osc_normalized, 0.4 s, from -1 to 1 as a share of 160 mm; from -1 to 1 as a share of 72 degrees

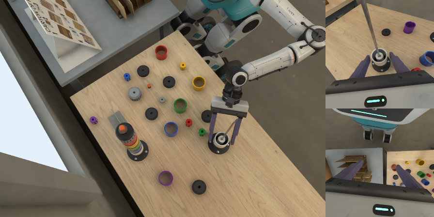R 300 53 297, 0 0 -100, 0 100 0, 128. L 367 686 74, 41 58 -71, 81 -58 0, 74. Base. Camera 632 824 1132, -10 -31 -94, -91 41 -4

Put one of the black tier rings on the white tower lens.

[0.000, 0.000, 0.000, 0.000, 0.000, 0.000, -1.00, -0.104, -0.344, 0.156, -0.001, -0.007, 0.021, -0.22, 0.000, 0.000, 0.000]
